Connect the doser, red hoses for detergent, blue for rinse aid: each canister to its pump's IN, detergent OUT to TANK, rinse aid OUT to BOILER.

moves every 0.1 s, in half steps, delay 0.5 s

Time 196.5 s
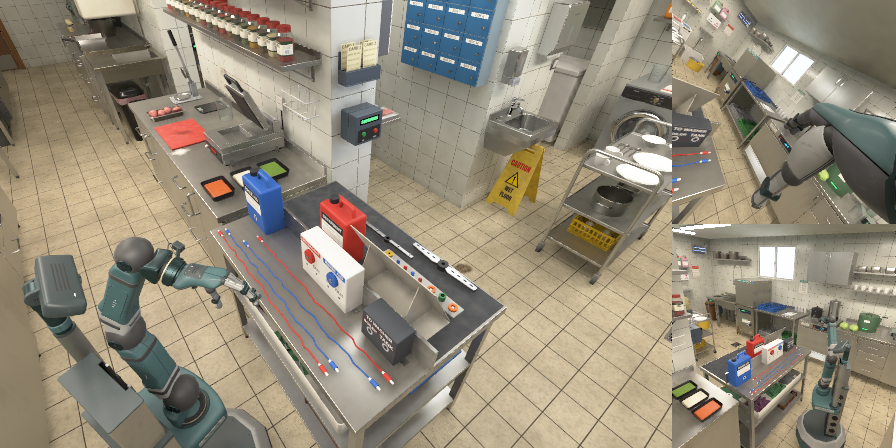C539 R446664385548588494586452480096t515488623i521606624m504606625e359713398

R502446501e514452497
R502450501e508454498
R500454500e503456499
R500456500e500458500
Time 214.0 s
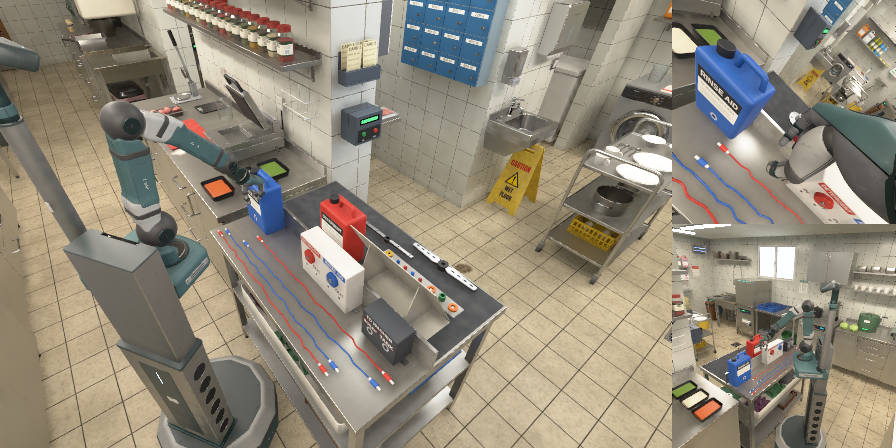C539 R422707542489599499570508571017t515525624i515569625m506543574e369593469

hold
R501524513504504501500
R503550524511508502500
R503574534514512505500
R501586537515514506500
R493594534518516505500
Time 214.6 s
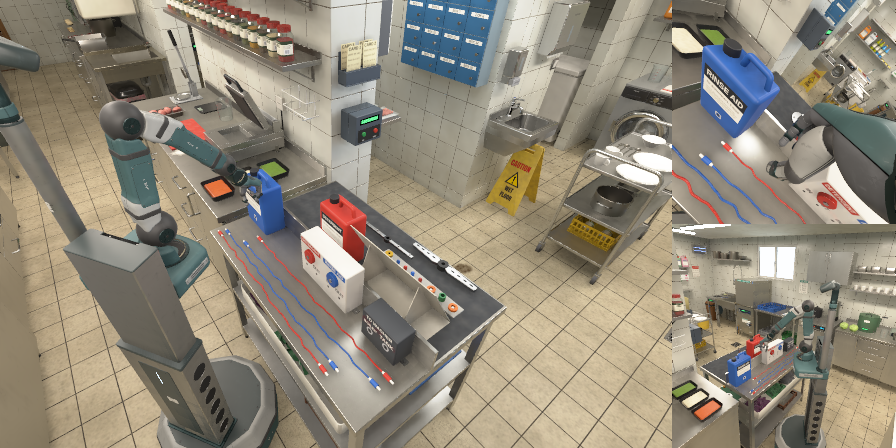C539 R420708542489599499570508571017t515525624i515569625m506543574e369593469

R488598528520516506500
R482600519522518508500
R475598512523518509500
R469594503523516509500
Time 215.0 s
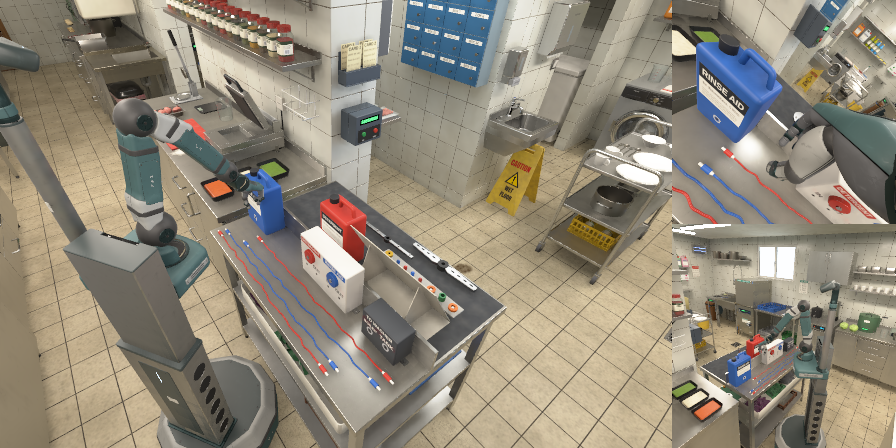C539 R421716547488599505573506568017t515525624i515569625m506543574e376594477

R466588493523514509500
R466576486520514509500
R465564483518512510500
R469550481516510509500
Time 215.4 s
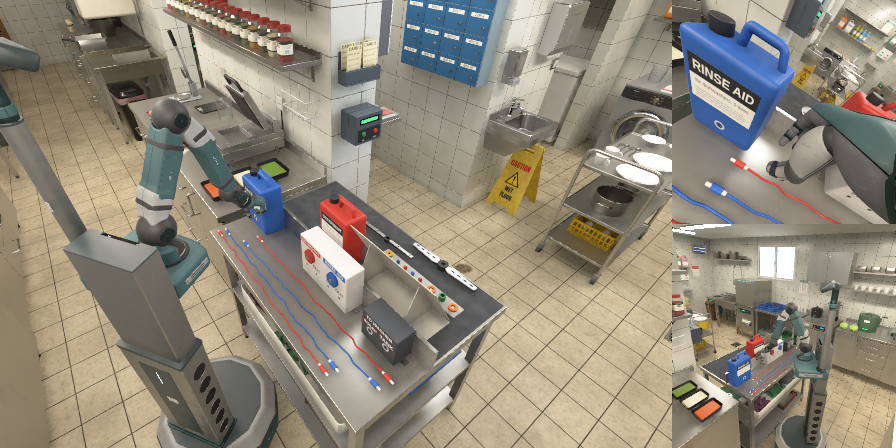C539 R419736553484597520580501560017t515525624i515569625m506543574e389603498

R475538483513508506500
R485522490508504503500
hold
hold
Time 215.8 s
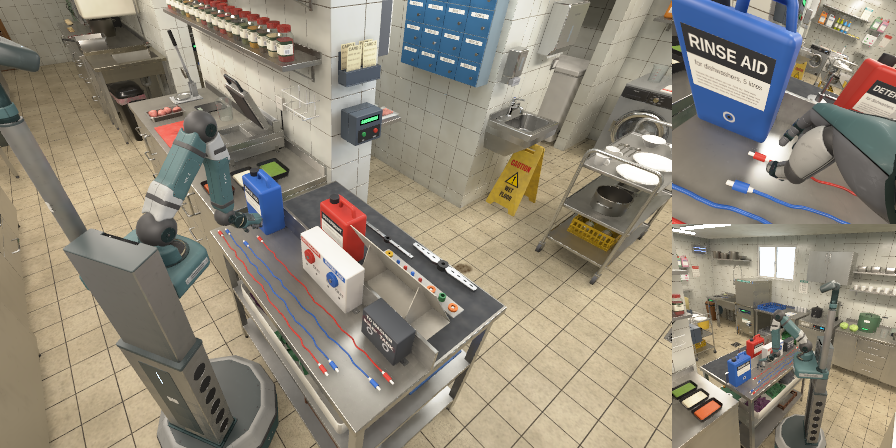C539 R412755553481591536586498550017t515525624i515569625m506543574e399621518

hold
R500500500
hold
hold
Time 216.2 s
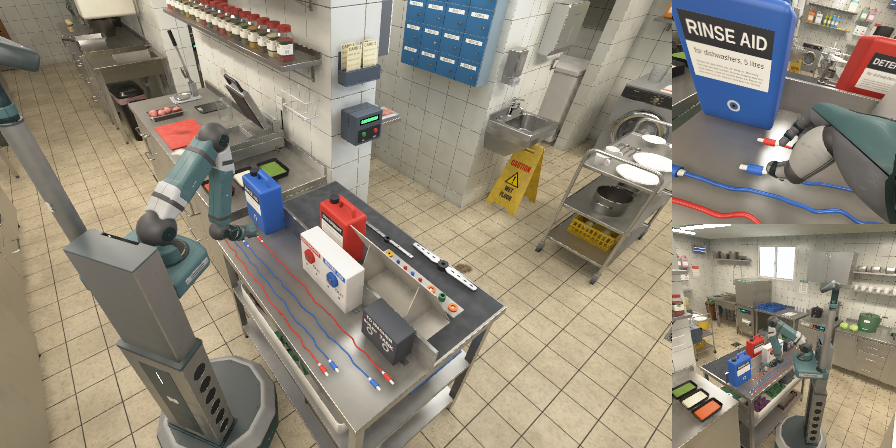C539 R407763550480587545589497545017t515525624i515569625m506543574e403633527

hold
R495518507500498500500
R494538513500496500500
R491550516500496500500
R491548516500496500500
R490544515500496500500
R492538512500496500500
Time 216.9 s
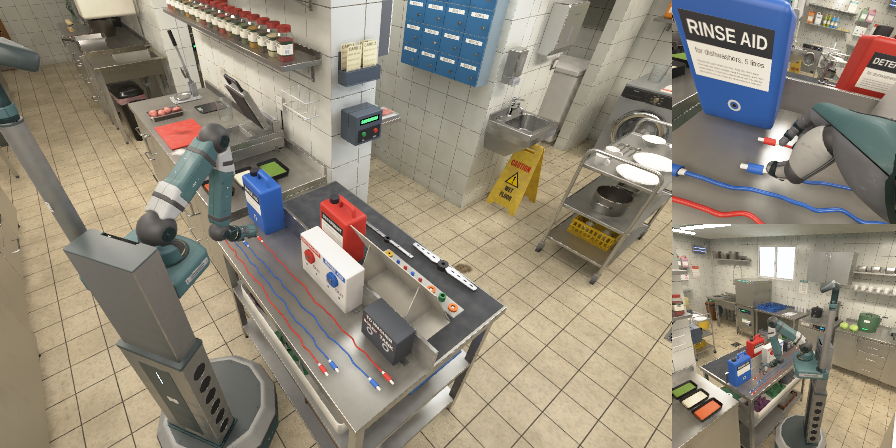C539 R407763550480587546589497545017t515525624i515569625m506543574e403634527

R495530511
R495522507500498500500
R498512503
hold
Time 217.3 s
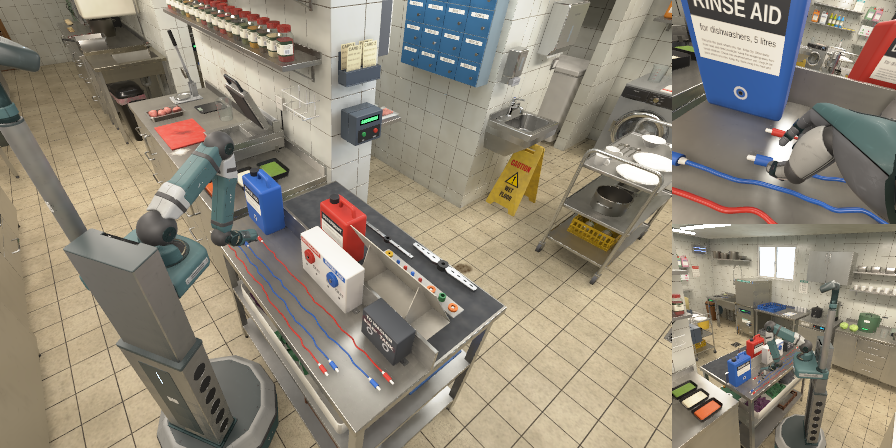C539 R405773554478587545588497548017t515525624i515569625m506543574e403643533

Rt499498501
hold
R502506501t498497501
hold
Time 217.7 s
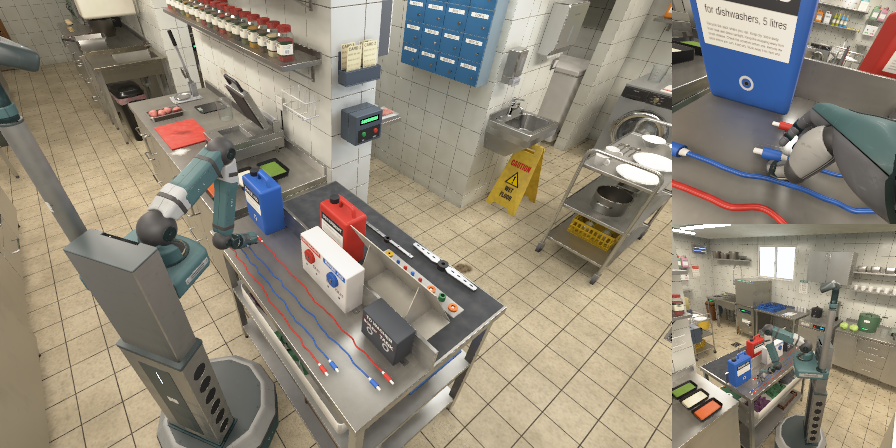C539 R403778556477586545587497550015t516526624i515569625m506543574e403650536

Rt498502501i500495500
Rt498503500
Rt498504500i500495500
Rt498505500i500494500
Ri500495500
Rt498504500i501494500
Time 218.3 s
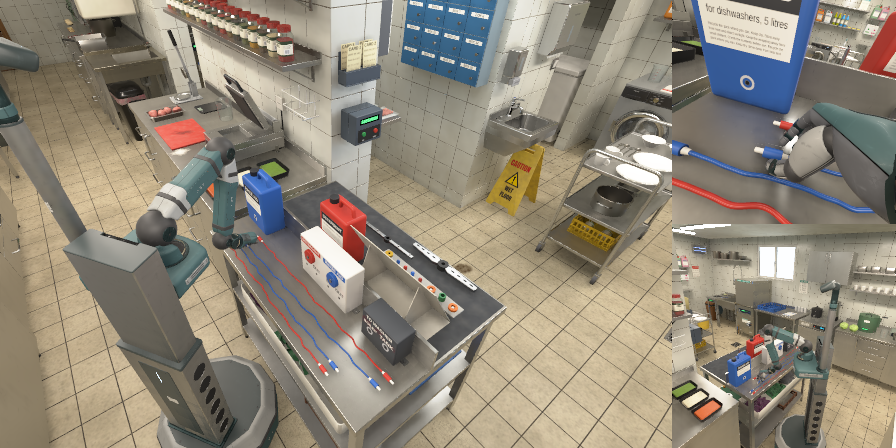C539 R403778556477586544587498550015t517526624i515569625m506543574e403650536

Rt498506500i501494500
Ri501494500
Rt498505498i501495498
Rt498513495i502487494m500500497
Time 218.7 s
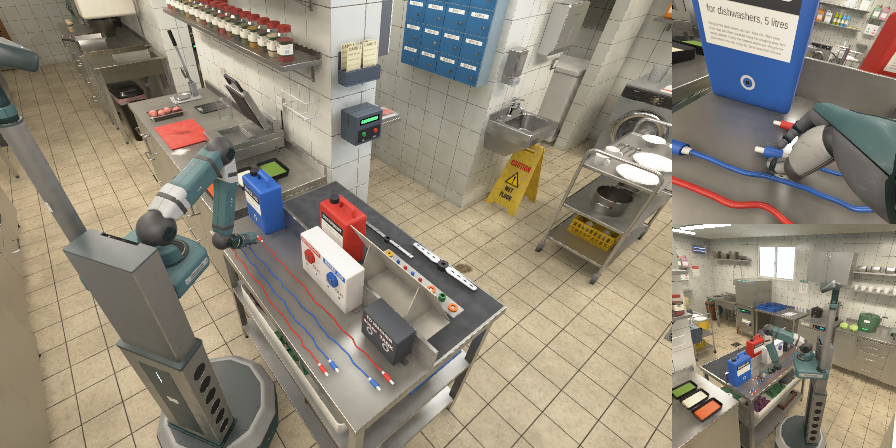C539 R403778556477587544587498550009t517529625i515563626m506543574e403650536

Rt499521492i503480491
Rt499523491i503480491m500500497
Rm500500497
Rt499522492m500500497
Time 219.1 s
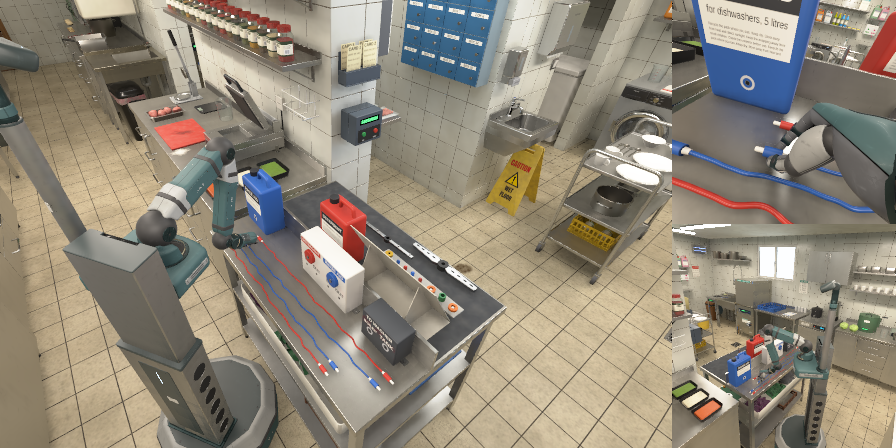C539 R403778556477586545587498550005t518531625i516559627m506543574e403650536

Rm500500497
Rm500500497
hold
R502500501m500500497
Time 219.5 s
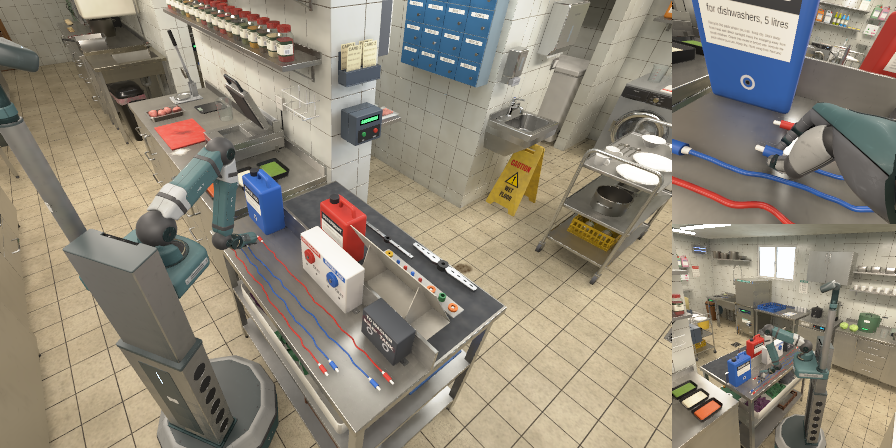C539 R403778556477586545587498550003t518532624i516557625m506544571e403650536

R503474502499502502500
R502448504501504506500m500500497
R499446504505512513500t499516495i502487495m500500497
R496466509507520522500t499510497i501492497
R495484514508524527500m500501498
R494494515507524529500
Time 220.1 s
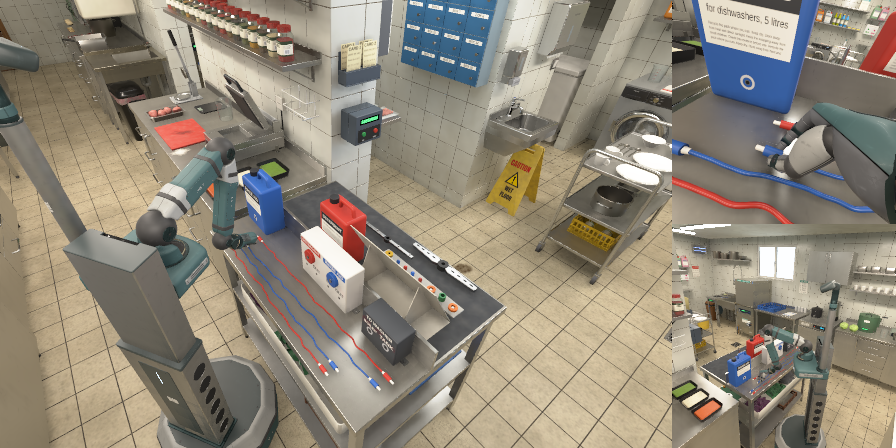C539 R403778556477586545587498550003t518532624i516557625m506544567e403650536

R495498514507526529500
R495500514507526529500
R494500515505526528500
R494498515506524526500
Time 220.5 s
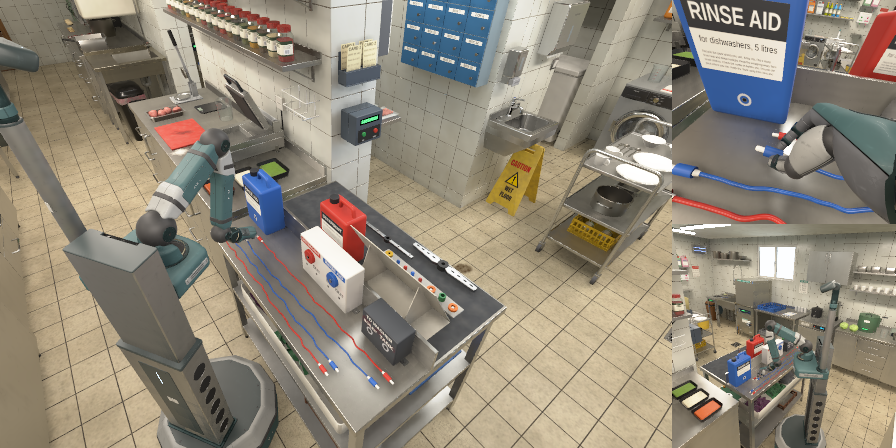C539 R403769557473583549590504542004t517532624i516558625m507544563e400640533

R494498513506526526500
R494500513505526528500t501510497
R493500514504526527500
R491498516504526527500
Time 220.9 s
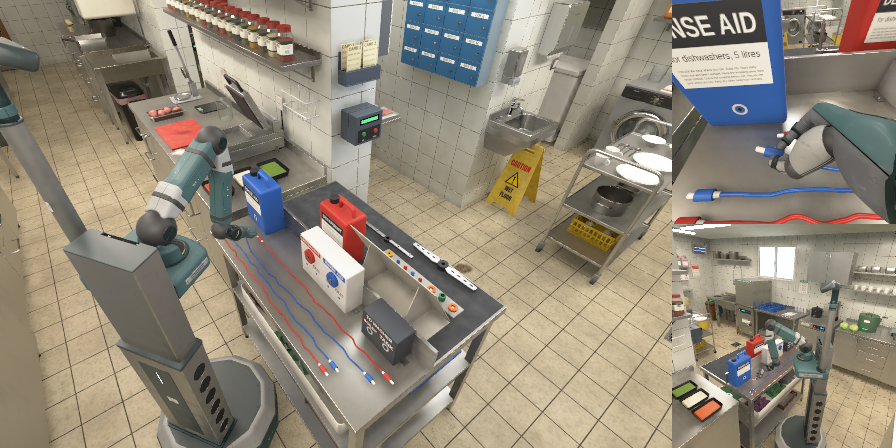C539 R401768561467574559594522526004t516532624i516558625m507545562e398638533

R493498514504526527500
R493498514504528527500
R493498514504528527500t502510497
R491498516504528527500
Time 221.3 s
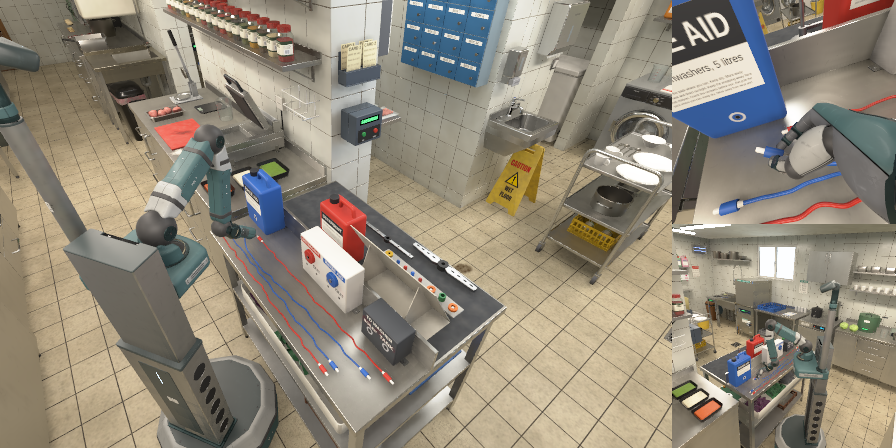C539 R400768564465564568591540510004t516532624i516558625m507545562e396637533

R491498516502528526500
R491498516502528526500
R491498516502528526500
R491498516502528526500
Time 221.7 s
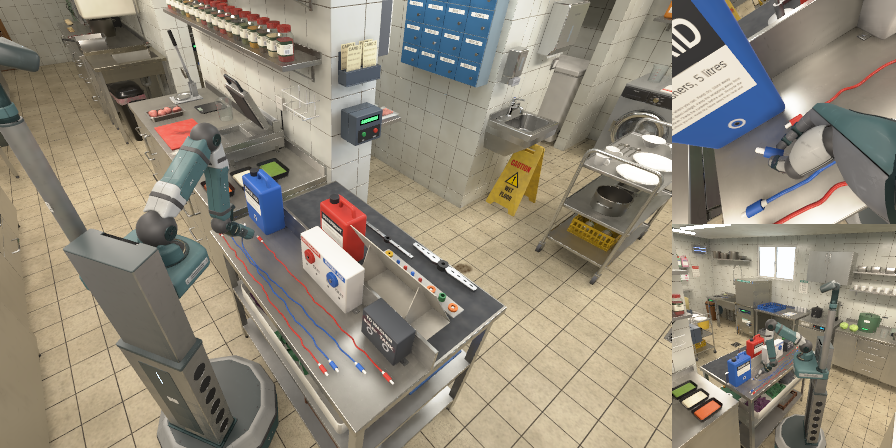C539 R398767567467555577582557495004t516532624i516558625m507545562e393636533

R490498518501528523500
R489498516500528524500
R490498515500528524500
R491498516500526522500
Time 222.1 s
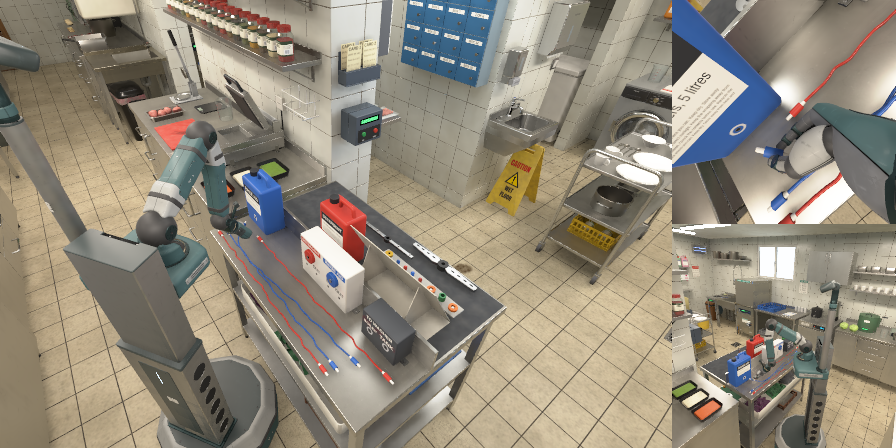C539 R397766571473547584567571481004t517532624i516558625m507545562e390634534

R499500519499524519500
R507502522498520513500
R516504523497512508500
R523506523496506502500t502510497i501491497
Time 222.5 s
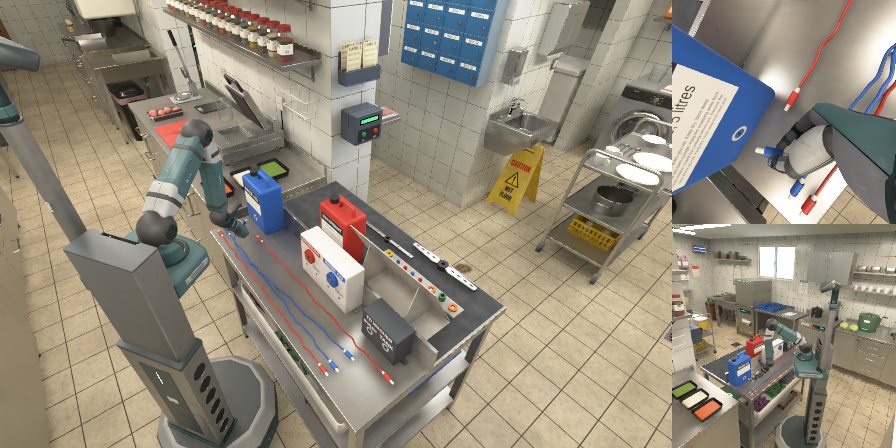C539 R395766575483542589548582470004t517532624i516558625m507545562e386633534

R517504514
R508502503
hold
hold
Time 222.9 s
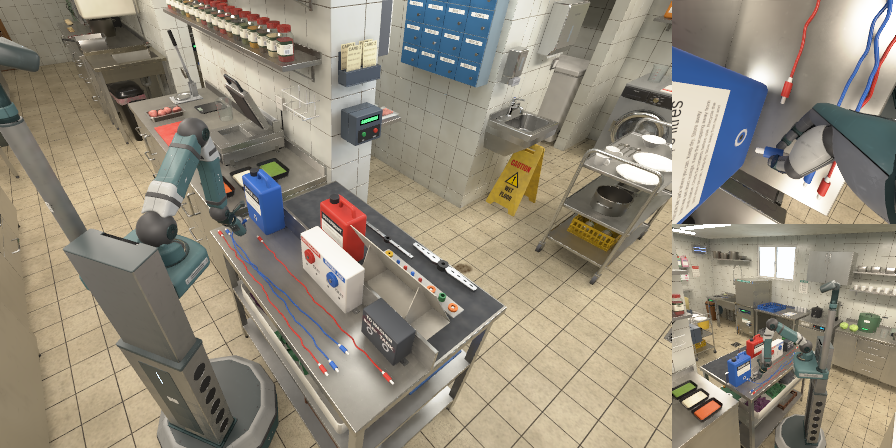C539 R396766579493541591531587463004t517532624i516558625m507545562e384632534

hold
hold
hold
R500500500500502500500
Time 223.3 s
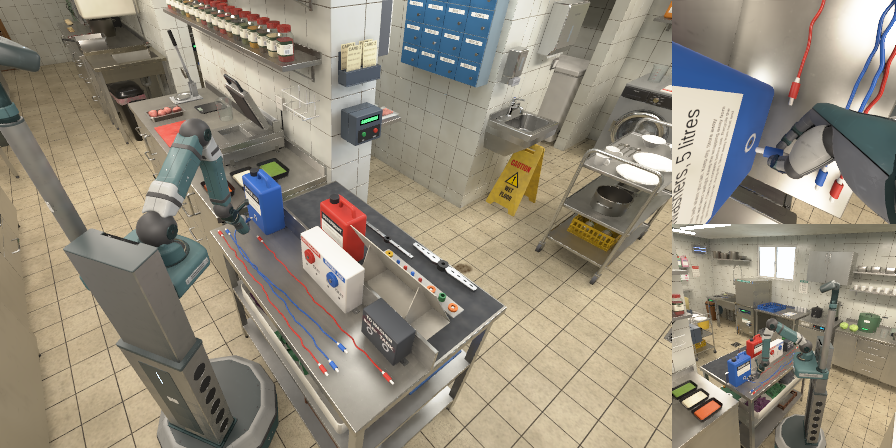C539 R399767582495543590529587460004t517532624i516558625m507545562e386632534

R503498502498508506500
R505498503496516509500
R505498503497518512500
R503498502495516511500
R502498501497510508500
hold
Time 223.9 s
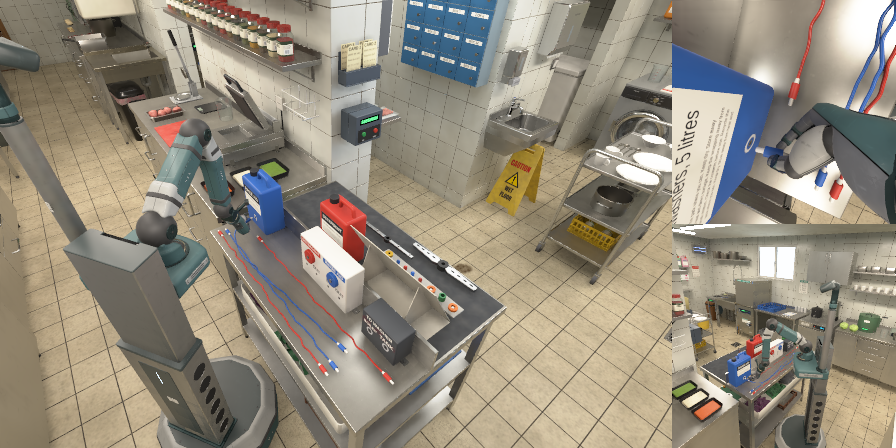C539 R399767582496543590529587460004t517532624i516558625m507545562e386632534

hold
R502500501500500500500
hold
hold
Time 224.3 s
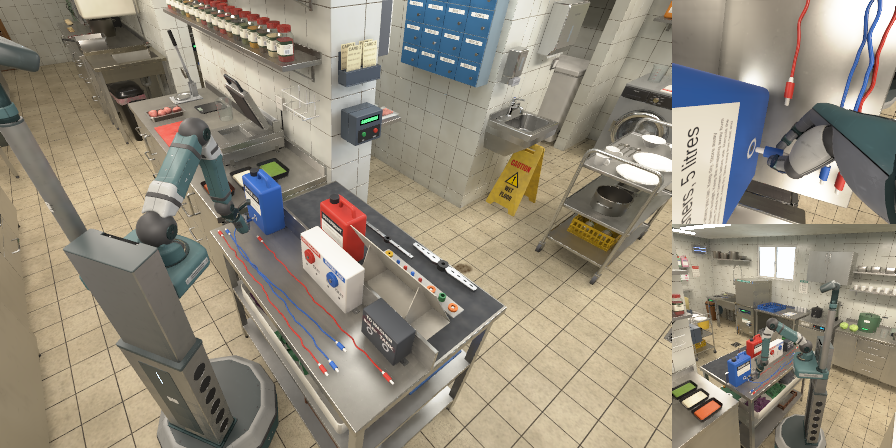C539 R400766582503545589518588455004t517532624i516558625m507545562e385631533

hold
Rt502509497
R500500500503502499500
R502502501504502501500
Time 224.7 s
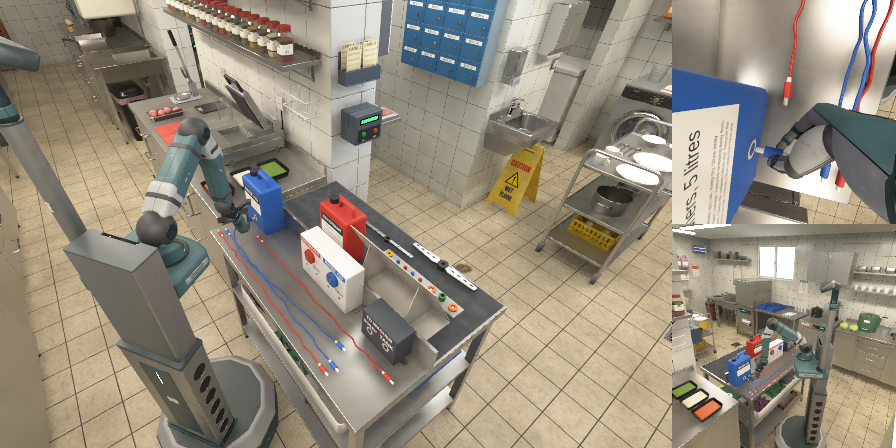C539 R400766582504545589516588455004t517532624i516558625m507545562e385631533

R505502503506502499500
R508500506
R508500506500500500500
R508500506
R508500506498500499500
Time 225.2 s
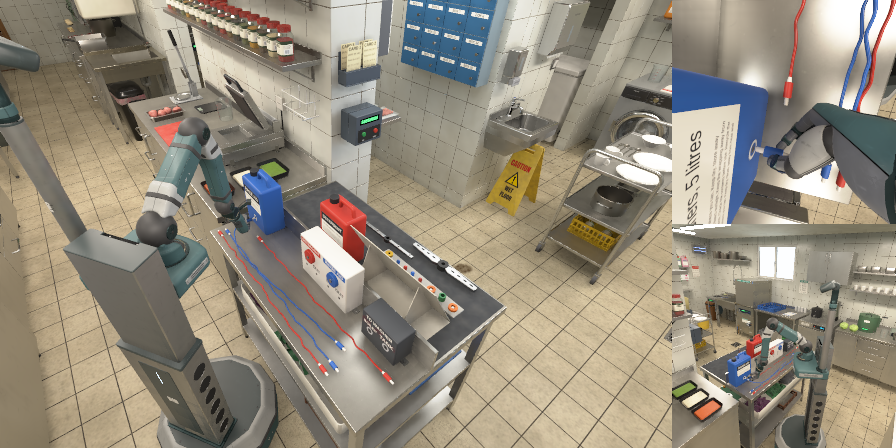C539 R400766582504545589516588455004t518532624i516558625m507545562e385631533

R510500507t502510498i502490497
R510500510t503513497i502487496
R510498510t504515496i503485495
R511498512t505516495i503482493
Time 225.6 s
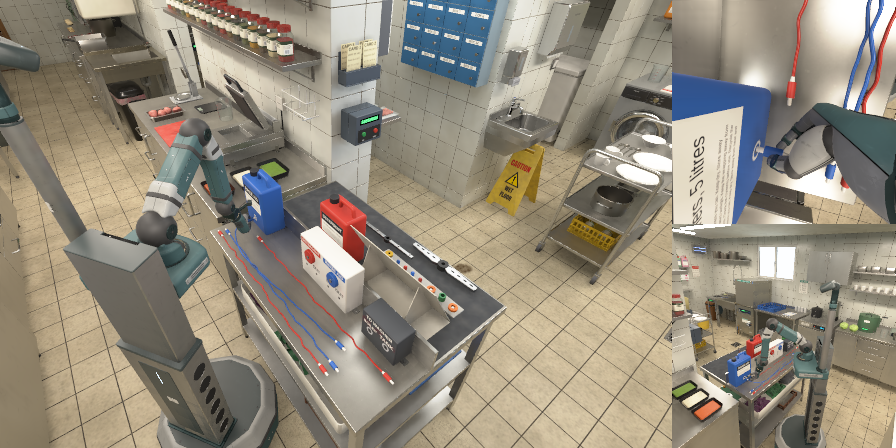C539 R401766583505543590516589457004t518532624i516558625m507545562e386632533

R513498513t506518494i504480492
Rt506519493i504478491
R509498508500500500500
R505500506i499477490
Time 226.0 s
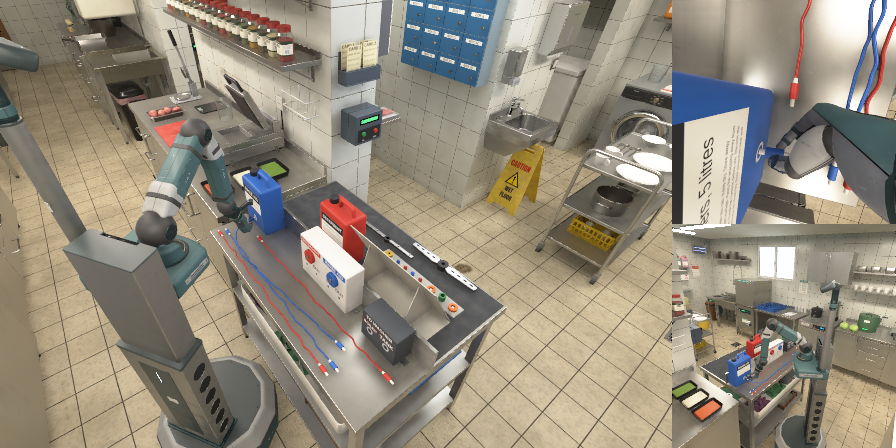C539 R403767584505544590516588456004t516533624i516559625m507545562e387632533

R501502503t502519493i492485493
Rt501515494
R493504503500500500500
Rt500510496i501489495m500500501
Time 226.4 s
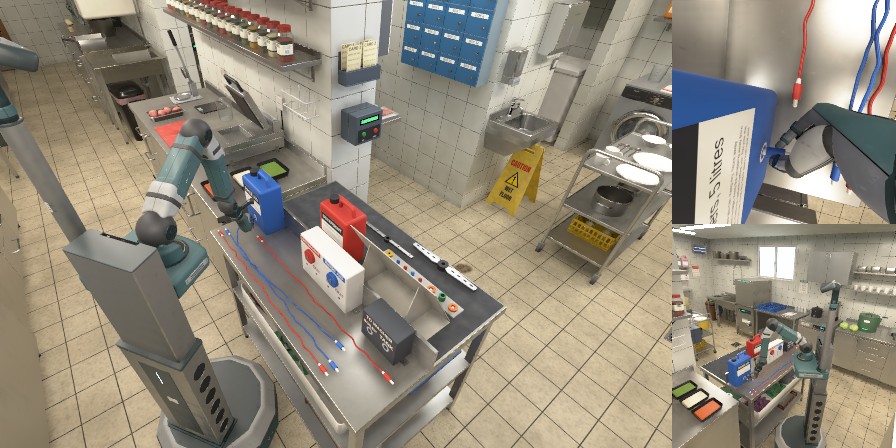C539 R403766585505544590516588456002t515535624i521558626m507545562e387632533

R493502503t500505498i501494497m500500502
Rt499500500i500499500m500499504
hold
R499500502m500499504 B500500500
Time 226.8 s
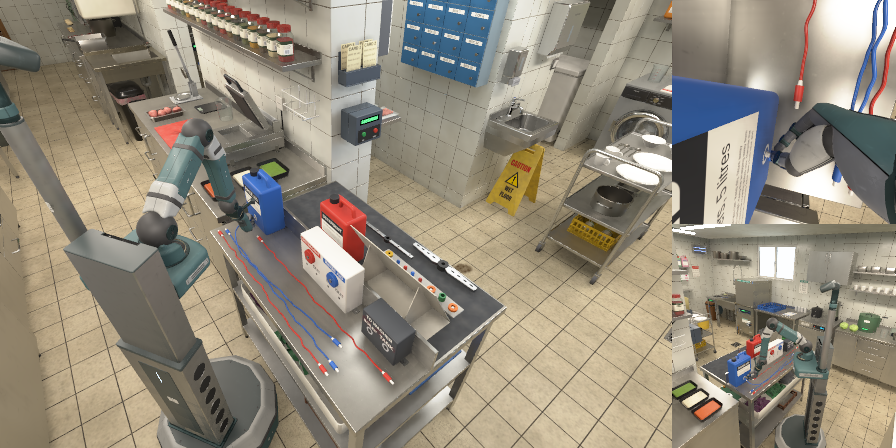C539 R405766585506544590516588456000t516539623i517552624m507545562e388632533

Rm500500503
Rt499501500m500500503
hold
R500500500i500498499
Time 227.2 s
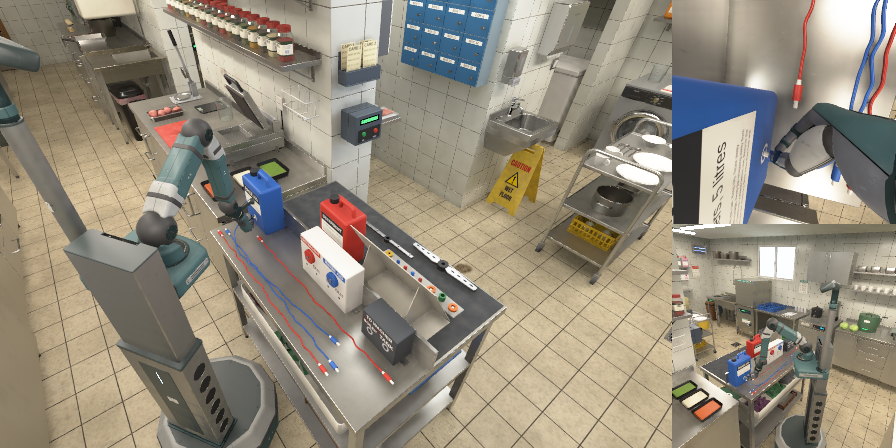C539 R404766585506544590516588456000t517539622i517552624m507545564e387632533

hold
hold
hold
hold
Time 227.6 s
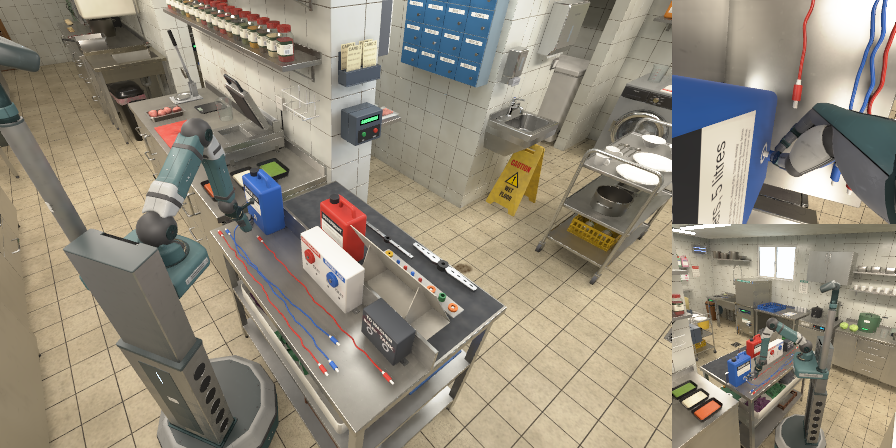C539 R404766584505544590516588456000t517539623i517552624m507544568e387632533

Rt499499500i500501500m500500501
Rt498494501i499507501m500500502
Rt498490501i498512501
Rt498490501i498513501m500500502
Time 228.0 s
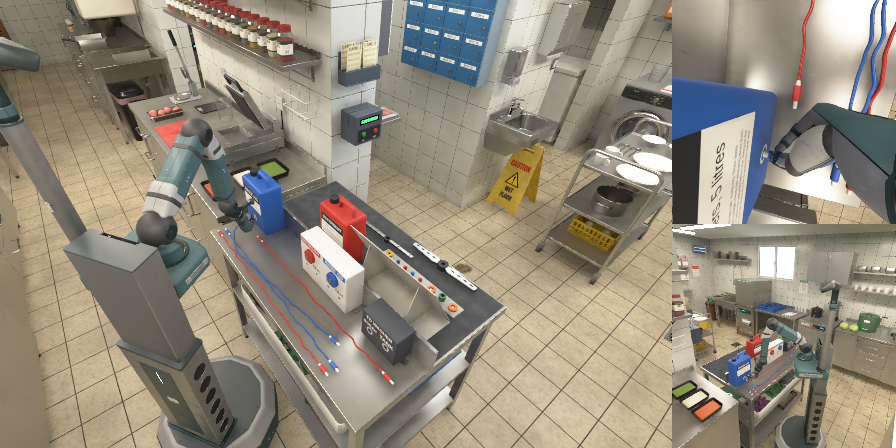C539 R404766584506544590516588456000t517538623i517552624m507544569e387632533

Rt499492501i499508501m500500502
R500500500t500497501m500500502
hold
Rm499500502
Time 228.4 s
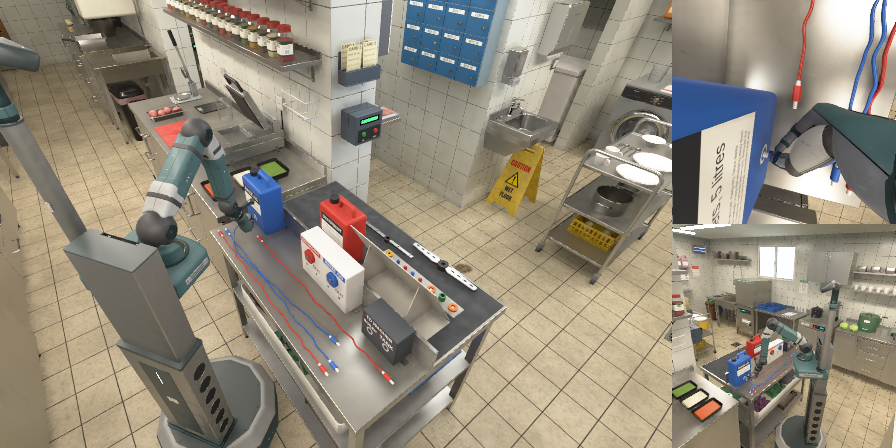C539 R404766584506544590516588456000t517538623i517553624m507544570e387632533

R492504497511502498500t500501500
R483508493524502497500
R476510489531504497500
R476506489530502499500
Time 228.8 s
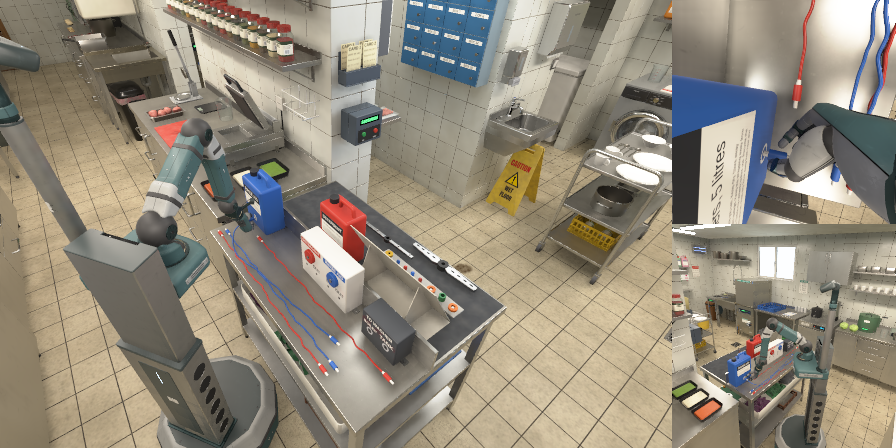C539 R404766584505544590516588456013t515527625i515566626m507544573e387632533

R484504491520502499500
R493502495
hold
hold
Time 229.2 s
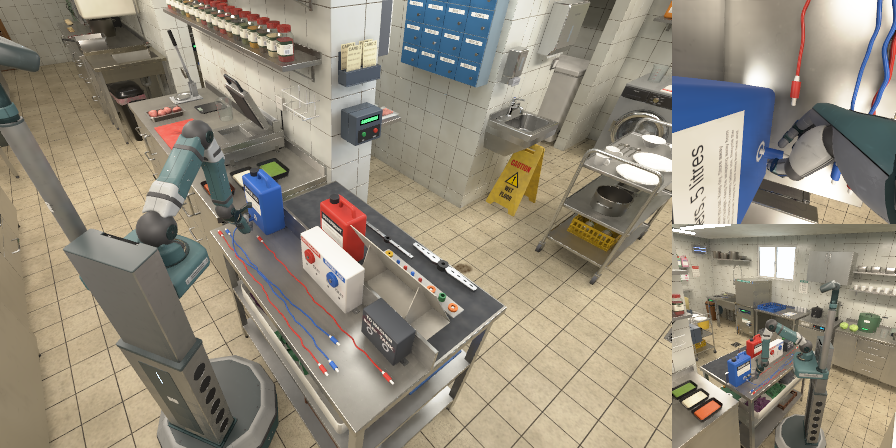C539 R402767584507534594517592465012t515528625i515566626m506544574e387634535

hold
R497500498t500506500i500494500
R495500497
Rt500506500i501494500
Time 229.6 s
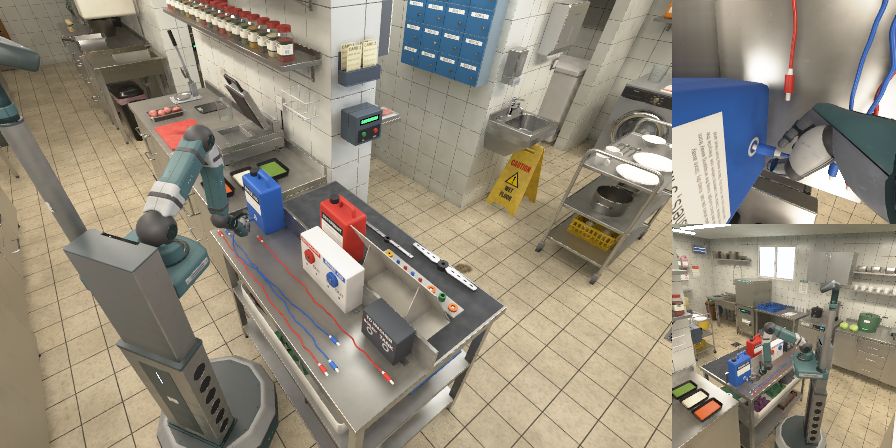C539 R399767582509523597517596476012t515528625i515566626m506544574e386640538

Rt500506500i501494500
Rt500505500i501494500
Rt500505500i501494500
Rt500506500i500498500
Rt500507498i501492498m500500499
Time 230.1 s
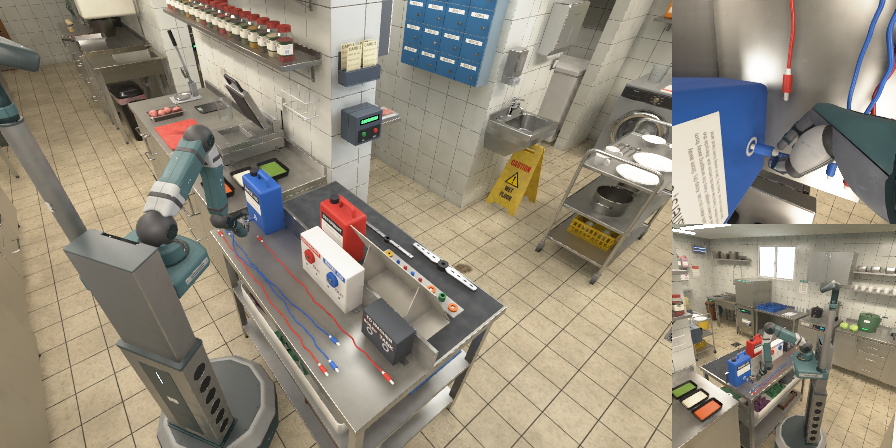C539 R399767582508523597517596476005t515533625i515561626m506544574e386640538

Rt502518493i503481493m501500497
R500500500t503526488i505472487
R501496498t503528487i505471486m500500497
R504494501i505471486m500500497
